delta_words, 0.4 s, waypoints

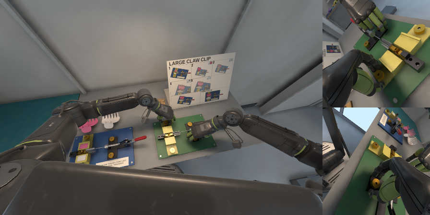R 187 577 184, 0 100 -1, -100 0 -10, 33, tips 14 23 124, 24 70 125, 6 71 125, -10 41 61, -22 40 55. L 25 577 285, -1 100 0, -99 -1 11, 33, tips 16 -23 124, 24 -70 125, 6 -70 125, -10 -41 61, -21 -40 56. Base. Head 5 56. Camera 611, 0 83 56, 100 0 0

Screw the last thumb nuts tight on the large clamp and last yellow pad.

R left 1 away 4 ccw 31 close 1t500500500i500500500m500499500r500498504l501500505 L left 2 down 1 near 5 ccw 39 close 1t499499500i500500500m500500500r500501504l500500503 B500500500
